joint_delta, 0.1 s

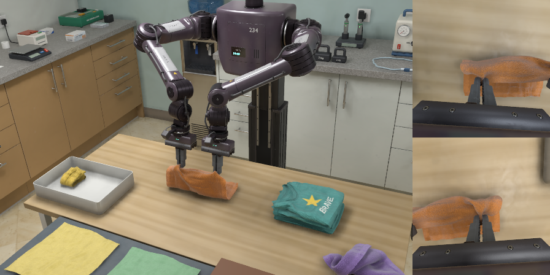R joints 96 20 -121 86 -59 1 -24, 535 -94 107, 13 0 -99, 1 -100 0, 4. L joints 92 16 -115 84 -64 -2 -21, 525 53 108, 13 0 -99, 0 -100 0, 4. Torso joints 819. Base. Camera 1732 708 985, -76 -44 -47, -47 88 -5

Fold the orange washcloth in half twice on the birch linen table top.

R492501498509500492507499 L489502499506502495508499 B500500500
